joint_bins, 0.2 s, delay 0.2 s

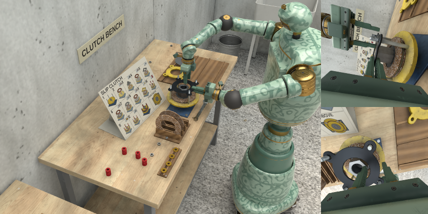R joints 101 16 -110 67 -104 90 -138, 561 -114 148, 0 0 -100, -35 -94 0, 43. L joints 80 9 -125 99 2 -98 -116, 520 -42 134, 94 -35 -1, -1 0 -100, 5. Torso joints 406. Base. Camera 592 1529 1273, 6 -77 -63, -100 -7 -1

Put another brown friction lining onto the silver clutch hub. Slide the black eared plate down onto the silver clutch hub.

135 138 127 135 129 132 122 99 122 125 125 118 123 130 132 0 128 128 128 128
